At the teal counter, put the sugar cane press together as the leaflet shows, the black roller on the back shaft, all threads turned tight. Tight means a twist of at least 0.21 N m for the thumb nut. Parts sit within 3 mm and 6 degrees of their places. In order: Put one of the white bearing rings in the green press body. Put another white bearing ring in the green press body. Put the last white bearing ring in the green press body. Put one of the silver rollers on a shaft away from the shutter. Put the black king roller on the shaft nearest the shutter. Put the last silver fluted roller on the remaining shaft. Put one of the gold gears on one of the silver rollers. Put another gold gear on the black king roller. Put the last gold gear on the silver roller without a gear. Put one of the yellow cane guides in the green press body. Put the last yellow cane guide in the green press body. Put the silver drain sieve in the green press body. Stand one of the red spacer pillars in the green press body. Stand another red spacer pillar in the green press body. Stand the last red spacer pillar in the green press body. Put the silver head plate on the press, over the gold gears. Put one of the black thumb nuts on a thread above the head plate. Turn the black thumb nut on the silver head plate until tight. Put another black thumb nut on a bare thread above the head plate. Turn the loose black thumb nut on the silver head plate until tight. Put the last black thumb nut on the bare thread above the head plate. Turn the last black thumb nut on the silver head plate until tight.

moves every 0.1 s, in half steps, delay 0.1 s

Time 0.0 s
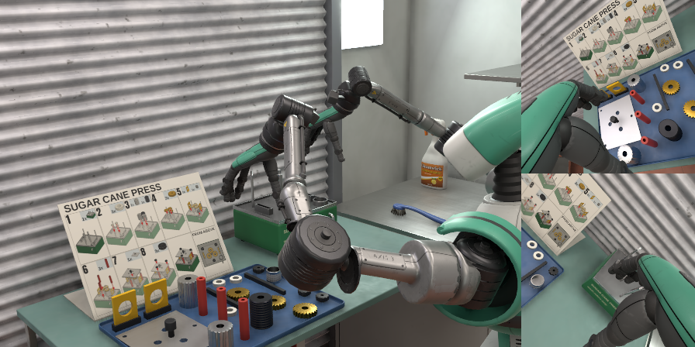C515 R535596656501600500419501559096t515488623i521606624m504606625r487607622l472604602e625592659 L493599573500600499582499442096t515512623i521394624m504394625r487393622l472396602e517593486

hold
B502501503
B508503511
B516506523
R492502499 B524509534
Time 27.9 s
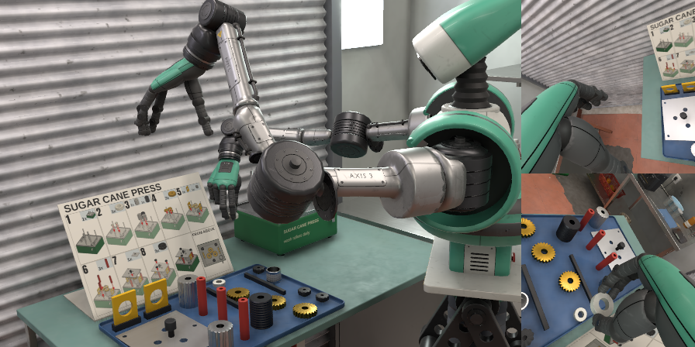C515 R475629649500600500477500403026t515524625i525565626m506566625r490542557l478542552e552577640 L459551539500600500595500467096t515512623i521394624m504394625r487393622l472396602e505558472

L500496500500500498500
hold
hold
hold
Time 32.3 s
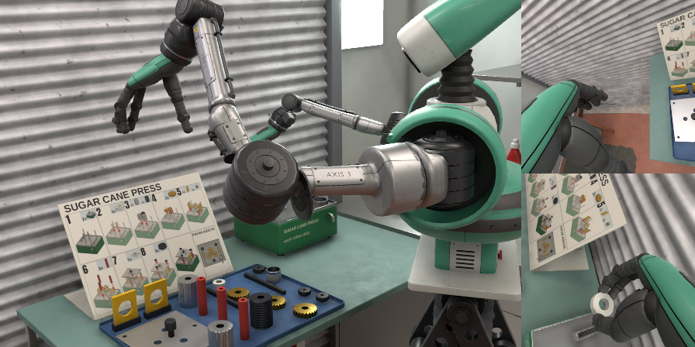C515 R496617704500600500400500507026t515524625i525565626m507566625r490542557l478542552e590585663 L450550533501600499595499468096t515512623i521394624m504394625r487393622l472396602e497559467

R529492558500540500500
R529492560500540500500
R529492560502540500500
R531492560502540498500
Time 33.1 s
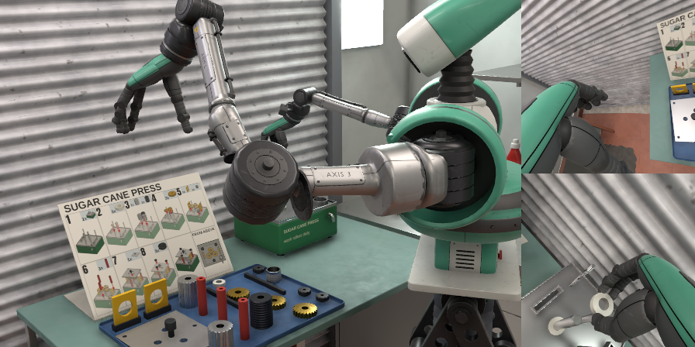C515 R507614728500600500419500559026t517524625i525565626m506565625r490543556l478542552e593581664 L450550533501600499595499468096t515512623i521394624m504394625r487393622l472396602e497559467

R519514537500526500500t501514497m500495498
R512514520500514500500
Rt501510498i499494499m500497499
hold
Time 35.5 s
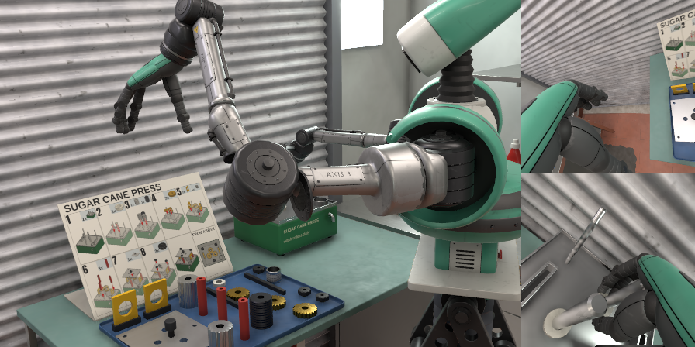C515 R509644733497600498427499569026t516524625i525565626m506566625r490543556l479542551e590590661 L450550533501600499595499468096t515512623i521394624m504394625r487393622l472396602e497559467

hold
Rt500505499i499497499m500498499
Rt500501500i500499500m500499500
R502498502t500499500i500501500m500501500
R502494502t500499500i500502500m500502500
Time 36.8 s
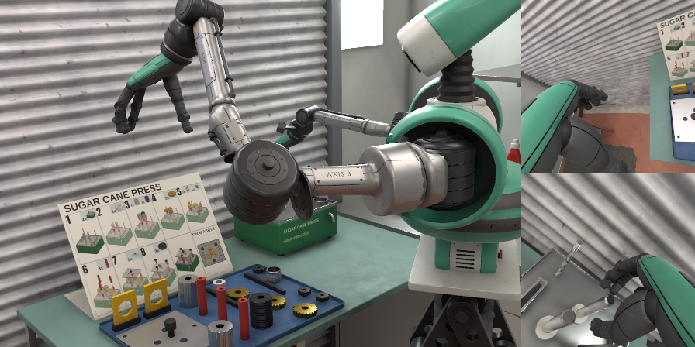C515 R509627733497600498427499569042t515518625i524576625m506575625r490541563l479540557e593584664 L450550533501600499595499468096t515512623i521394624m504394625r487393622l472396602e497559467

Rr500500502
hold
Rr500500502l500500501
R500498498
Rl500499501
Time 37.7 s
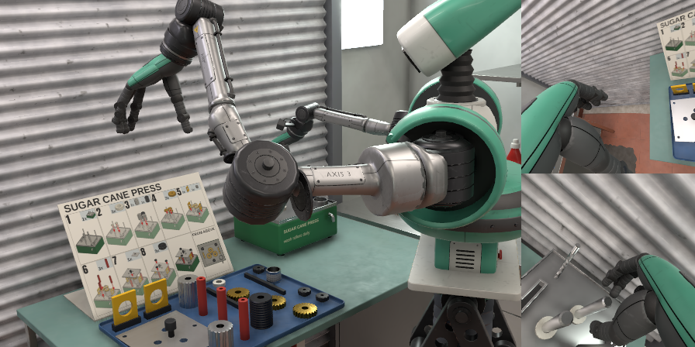C515 R509627733497600498427499569050t515508626i521589627m505557612r490540566l478539560e593584664 L450550533501600499595499468096t515512623i521394624m504394625r487393622l472396602e497559467

Rt500480497i494517496m501487464
Rm501498484
Ri499503499m501499493
Rm500500496
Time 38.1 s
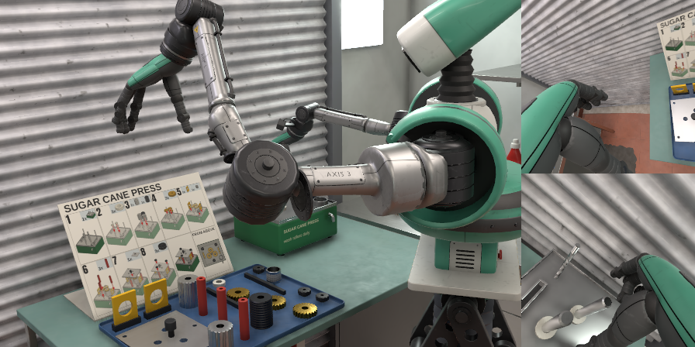C515 R509627733497600498427499569070t515488623i515602625m506544578r490540566l478539559e593584664 L450550533501600499595499468096t515512623i521394624m504394625r487393622l472396602e497559467

hold
hold
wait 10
R500496500
R500476498
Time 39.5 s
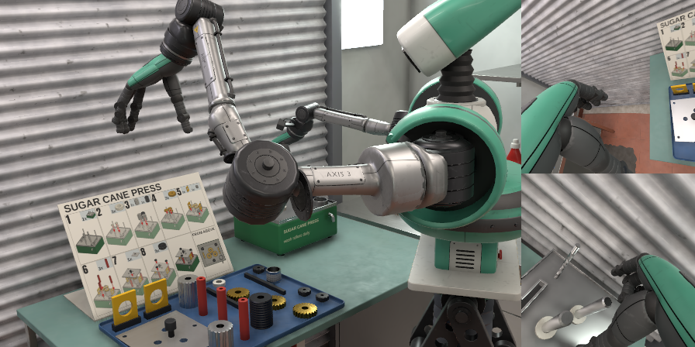C515 R509626733497600498427499569072t515488623i515605624m506544574r490540566l478539559e593584664 L450550533501600499595499468096t515512623i521394624m504394625r487393622l472396602e497559467

R498456490500498500500t500502501i500499501
R495446470502492500500
R493452448504482497500t500504502i500498501
R489476425506472497500i499497501
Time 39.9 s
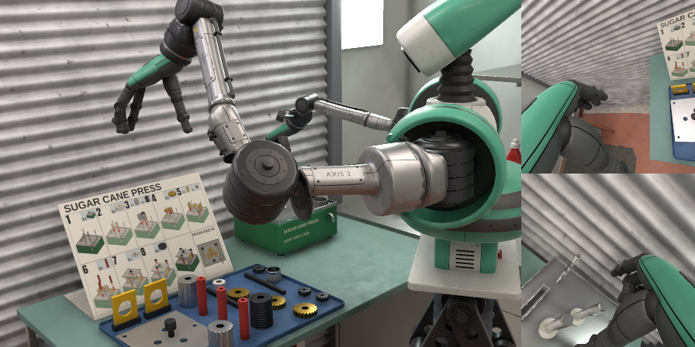C515 R508617728498600500423499564069t515490624i515604624m506544574r490540566l478539559e596582665 L450550533501600499595499468096t515512623i521394624m504394625r487393622l472396602e497559467

R484500409506464497500t500504501i499494501
R482522398507462495500t500502500i500495501
R479528394507460495500t500505502i500493502m500500499r500501499l501500499e533492502
R477532392506460497500t500503500i500496500m500499500r499500500l501500500e526498499
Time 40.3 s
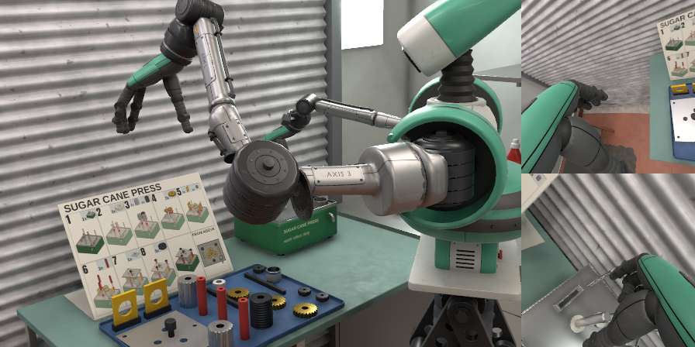C515 R504620708500600505410498543062t515494625i515598626m506544574r490540566l479539559e604581665 L450550533501600499595499468096t515512623i521394624m504394625r487393622l472396602e497559467

R473536395506460497500t500504500i500496500m500500501e512506498
R468540398506460497500t500507499i500498499m500500501
R462544401508460497500t500507499i500498498
R457548404508460497500t500506499
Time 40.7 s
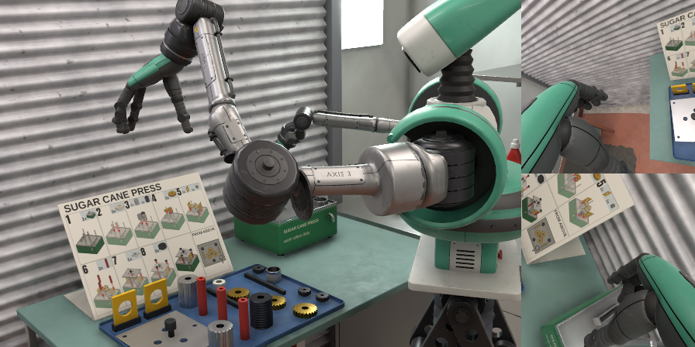C515 R498627688501599510401499516051t515502625i515591628m506544574r490540566l479539559e604584664 L450550533501600499595499468096t515512623i521394624m504394625r487393622l472396602e497559467

R451552407508462499500t500503500
R446554412506462501500t500504500i500495499
R442558415509462503500t500504500
R439560419509462503500
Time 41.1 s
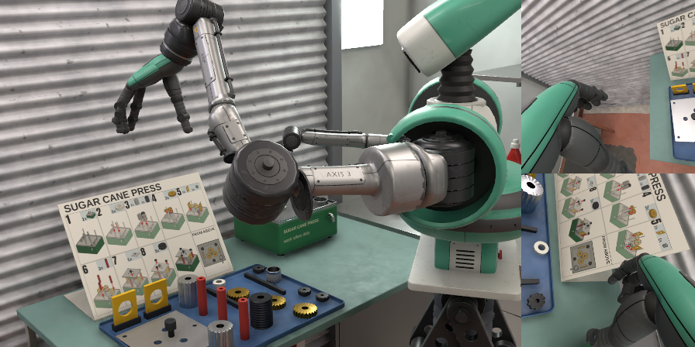C515 R488639670498599516401499489043t515506625i515586625m506544574r490540566l479539559e596593661 L450550533501600499595499468096t515512623i521394624m504394625r487393622l472396602e497559467

R436562424509464503500t500506500i500496500
R434564428507464503500t500509500i500495500
R432564429507464503500t500510500i500493500
R434566428509464503500t500508500i500495500
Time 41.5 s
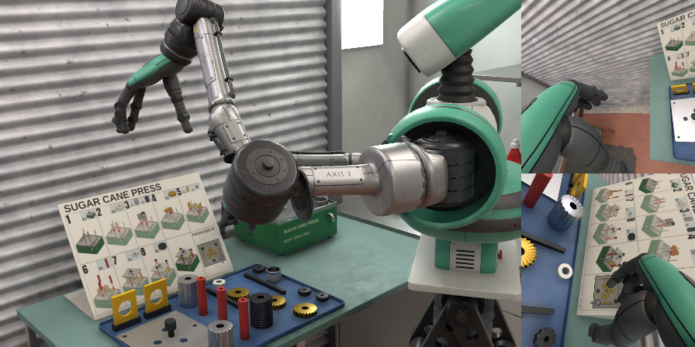C515 R474652655492598520407500464032t515515625i515580626m506544574r490540566l479539559e583601653 L450550533501600499595499468096t515512623i521394624m504394625r487393622l472396602e497559467

R439570434509466503500t500502500i500495500
R457576451507476503500t500502500i500495500
R473574472503488504500i500497500
R490552490500496502500t500507499i500493499m500500498r500501498l500501499
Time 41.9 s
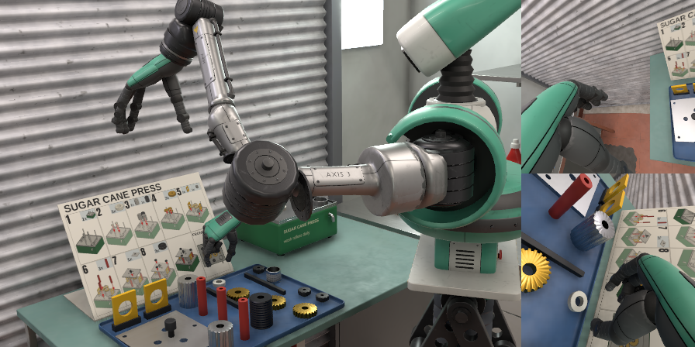C515 R464667645487597522415501448026t515519625i515575626m506544574r490540566l479539559e572606644 L450550533501600499595499468096t515512623i521394624m504394625r487393622l472396602e497559467

Rt500501500i500498500m501500500r501500500l500501500
Rt500505499i500494499m500500499r500500499
Rt500498500i500502500m500500501r500500501l500500501
hold
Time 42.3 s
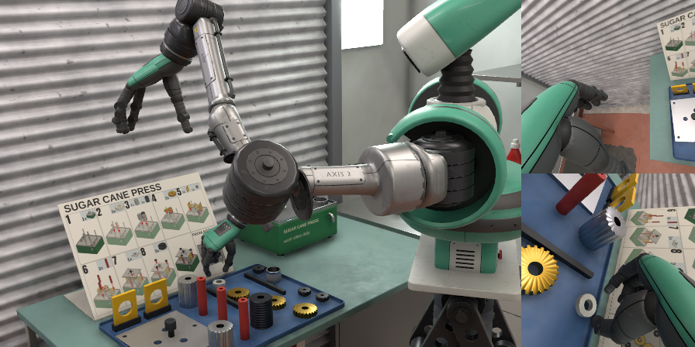C515 R464669644487597522415500448019t515523624i515570625m506543573r490540565l479540559e571607643 L450550533501600499595499468096t515512623i521394624m504394625r487393622l472396602e497559467

R502508498
R506524497
R508536497t500505500i500496500
R504536499500500502500t500505500
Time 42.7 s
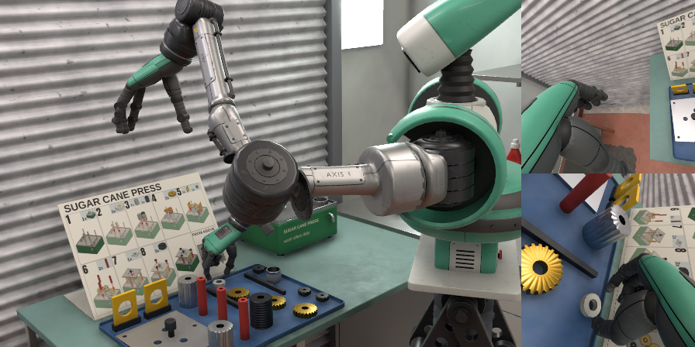C515 R465673644487597522415500448022t515521624i515573625m506544574r490540566l478539560e572608642 L450550533501600499595499468096t515512623i521394624m504394625r487393622l472396602e497559467

R502526500
Rt500504500i500496500
Rt500499500
Ri499500500
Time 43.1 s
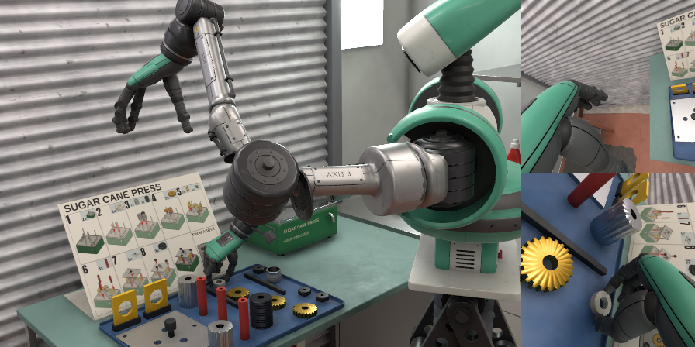C515 R465676644486597522415500448017t515525624i515569625m506543574r490540566l478539560e572609641 L450550533501600499595499468096t515512623i521394624m504394625r487393622l472396602e497559467

Rt501504499i500496499m500500499r500500499l501500499
Rt501509498i501493498m500500497r500500497l501500497
Rt501511498i501490498
R500498500t501511498i501491498m500500497r500500497
R500480502t501511498m500500497r500500497l501500498
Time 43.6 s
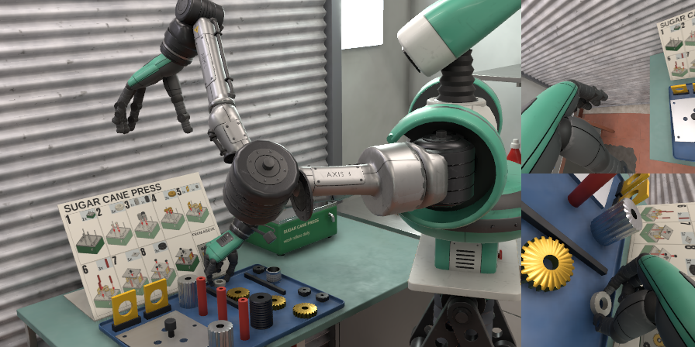C515 R465676644486597522415500448015t515525624i515568625m506544571r490540563l479540557e572609641 L450550533501600499595499468096t515512623i521394624m504394625r487393622l472396602e497559467

R503458508t501509498i501492498m500500497l501500498
R517434525500510500500t501505499i501496499m500500497r500500497l500500498
R532422545500522500500t501504499i501497499m500500497l500500498
R543418561500528500500i501496499r500501498l500501498e553468549
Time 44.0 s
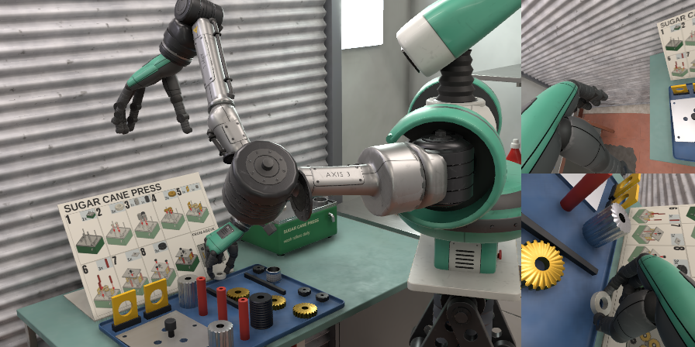C515 R467667647487597523413500451015t515526624i515568625m506544568r490540560l479540555e577606647 L450550533501600500595499468096t515512623i521394624m504394625r487393622l472396602e497559467

R547420569500530500500t500506499i500494499m500501498
R547422571500530500500t500507499i500493499r500501499l500501499
R547422571500532498500t501508499i501492499m500501498r500501498l500501498
R547422571500532498500t501509498i501491498
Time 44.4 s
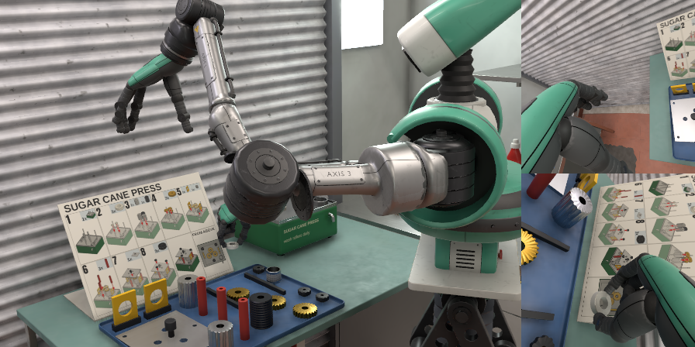C515 R477651661491596525404499471016t515526624i515568625m506545565r490541559l478541553e588599656 L450550533501600499595499468096t515512623i521394624m504394625r487393622l472396602e497559467

R547424571500532498500t501510498i501490498m500500498
R549426572500532500500r500501499
R552430576500534500500t501511497i501489497
R553434580500534500500
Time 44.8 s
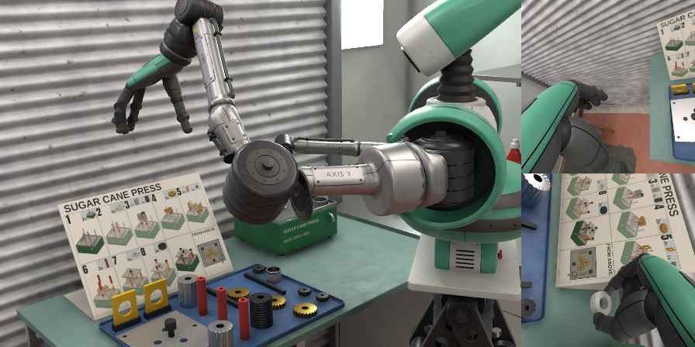C515 R486636675497596526400499493015t515526624i515568625m506545563r490542557l478541552e596592661 L450550533501600500595499468096t515512623i521394624m504394625r487393622l472396602e497559467

R553440582500536498500r499501499
R556446586500538498500t500508499i501493499
R558452587500538498500t500507499i501494499r500501500
R559460589502538500500t500505499i501496499m500500502r500500501l500500501
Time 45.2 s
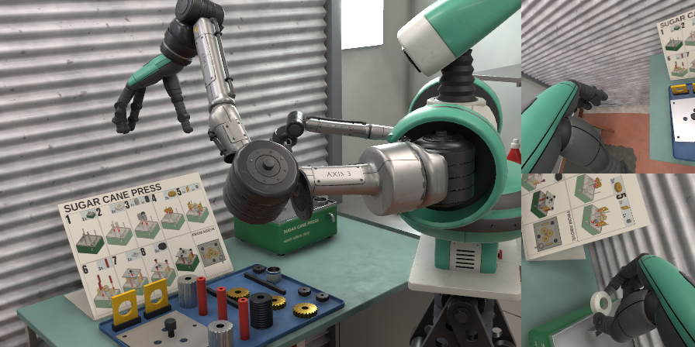C515 R498624692504597526402499519015t515526624i515568625m506545563r490543556l478542551e603584664 L450550533501600499595499468096t515512623i521394624m504394625r487393622l472396602e497559467

R559468589502540500500i501495499r500499502
R559476589500540500500m500500503r500499502l501499502
R559480589500540498500
R559484589500538498500
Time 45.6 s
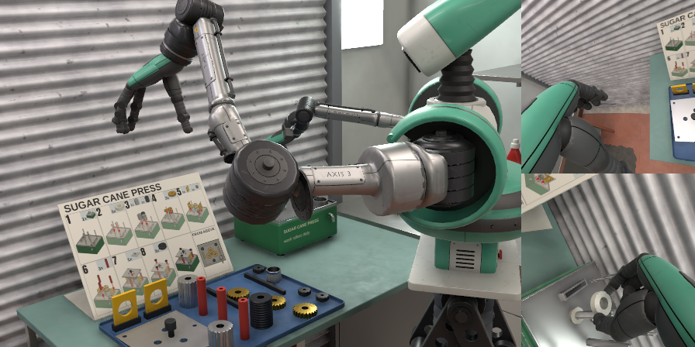C515 R510618710511597523411499545016t515526624i515569625m506545566r490542558l478541553e607579665 L450550533501600500595499468096t515512623i521394624m504394625r487393622l472396602e497559467

R558486587502538500500t501506499i501493499
R550498574502532500500t501505499i501495499
R536508556502524500500i501494499
R520510531500514500500
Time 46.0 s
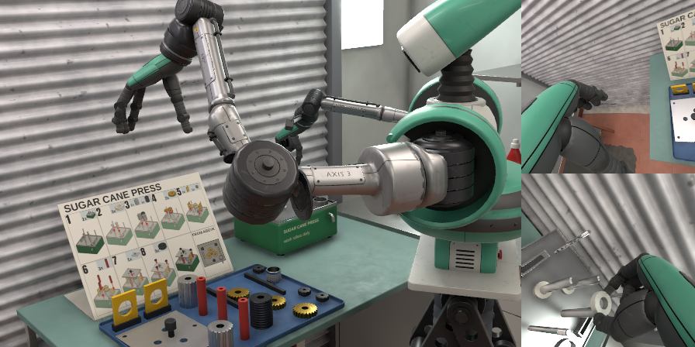C515 R521616727517596520424499565016t515526624i515569625m506545566r490542559l479541553e608578666 L450550533501600499595499468096t515512623i521394624m504394625r487393622l472396602e497559467

Rt500505499i500495499e500492502
Rr500500501
hold
hold
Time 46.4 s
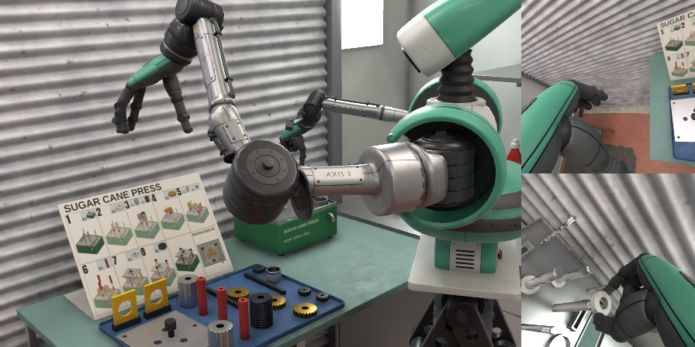C515 R522617729517597520427499568016t515526624i515568625m506545566r490542559l479541553e608577666 L450550533501600499595499468096t515512623i521394624m504394625r487393622l472396602e497559467

hold
R502508500
R502514500
R502516498
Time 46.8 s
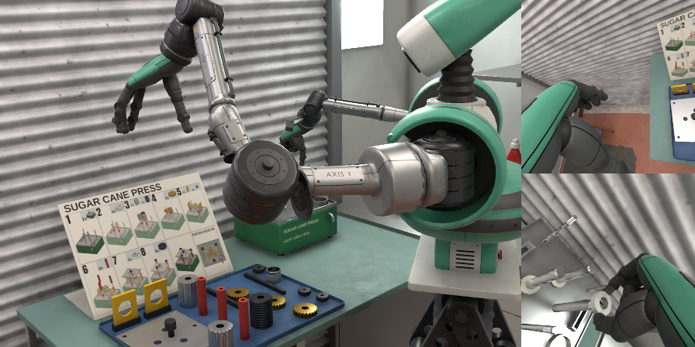C515 R523619729518596520427499568016t515526624i515568625m506545566r490542559l479541554e608577666 L450550533501600499595499468096t515512623i521394624m504394625r487393622l472396602e497559467

R502512500
R500512500
R500516500
R500526500500500502500
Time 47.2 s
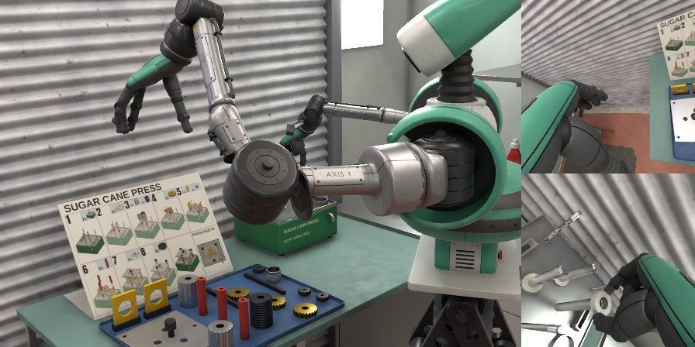C515 R523622729517596520427499568016t515526624i515568625m506545566r490542559l479541554e608578666 L450550533501600499595499468096t515512623i521394624m504394625r487393622l472396602e497559467

R502534500497500505500
R504534501488500510500
R505532505481500518500
R505530505476500523500
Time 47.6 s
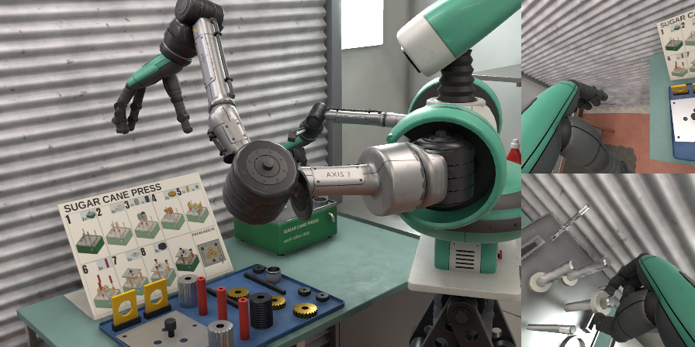C515 R523628729511599513427499568016t515526624i515569625m506545566r490542559l479541554e610579665 L450550533501600499595499468096t515512623i521394624m504394625r487393622l472396602e497559467

R507532505474500525500
R507532507474500525500t500506499i501493499r500500499
R507536505474500525500t500507499i501492499
R505542503474498525500t500509498i501491498m500500499r500501498l500501499
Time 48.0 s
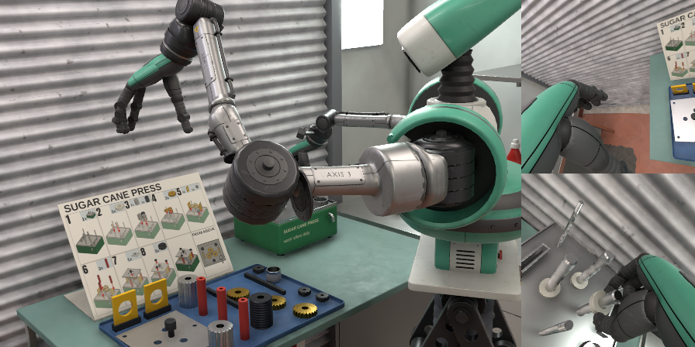C515 R524635730494600495427499568015t515527624i515569626m506545566r490542559l479541554e611580665 L450550533501600500595499468096t515512623i521394624m504394625r487393622l472396602e497559467

R505536505476500525500i501489497l500501498
R505532505481500518500t501510498i502488497m500500498r499501498
R504530501488500512500t501511497m500500498
R502536500r500500498l500500499
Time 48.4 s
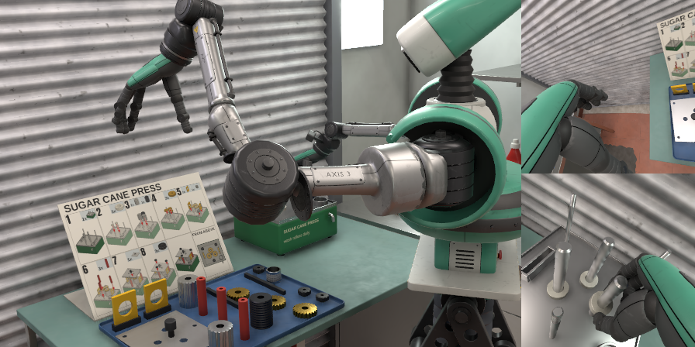C515 R524641730482597482427499568015t515526624i515568625m506545564r490543557l478542552e610584664 L450550533501600499595499468096t515512623i521394624m504394625r487393622l472396602e497559467

R502542500t501508498i501493498
R500540500i501491498
R500536500t501509498i501489497
R500522500t501508498i501490498
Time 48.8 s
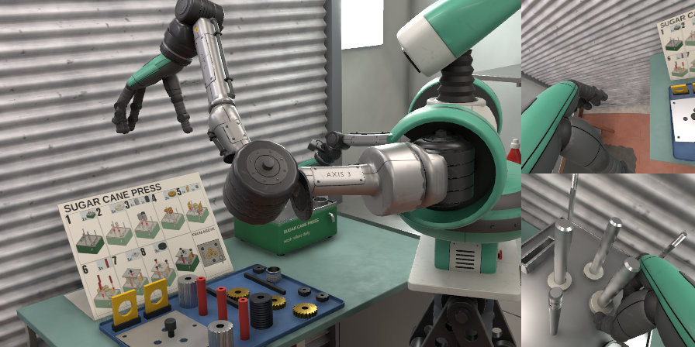C515 R524649730480596480427499568015t515527624i516569625m506545563r490543556l478541551e607589662 L450550533501600499595499468096t515512623i521394624m504394625r487393622l472396602e497559467

Rt500504499i500494499m500500501r500500501
Rm500500502l501500501
Rt500505499i501492498r500500502
Rt500506499i501491498r500500501
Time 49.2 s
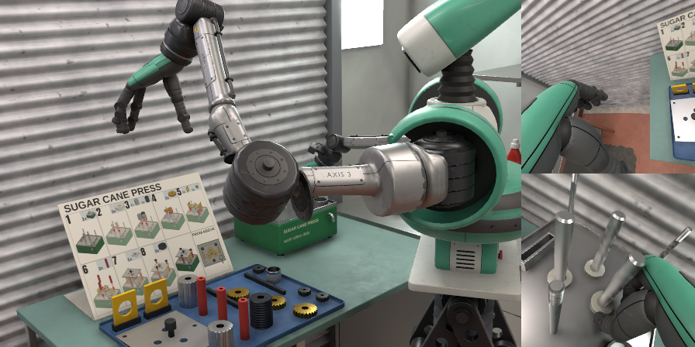C515 R524650730480596481427498568015t515527624i515569625m506545564r490542557l478541551e607590662 L450550533501600500595499468096t515512623i521394624m504394625r487393622l472396602e497559467

Rt500503499i501496499
R500504500t500501500i500501500m500500499r500500499l500500499
R500502500t500499500i500501500
Rt500498500i500502500
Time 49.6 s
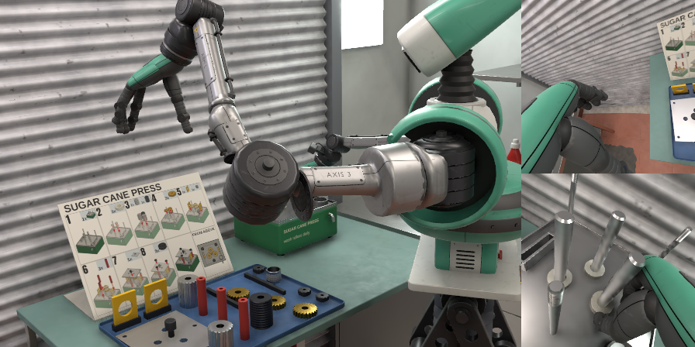C515 R524650730480596481427499568016t515527624i515570625m506545564r490542557l478541551e607590662 L450550533501600500595499468096t515512623i521394624m504394625r487393622l472396602e497559467

R500488500t500497500i500502500
R500468500t500496500i500503500
R500436500t500495500i500503500m500500501r500500501l500500501
R502410500m500499505r500498503l500499501
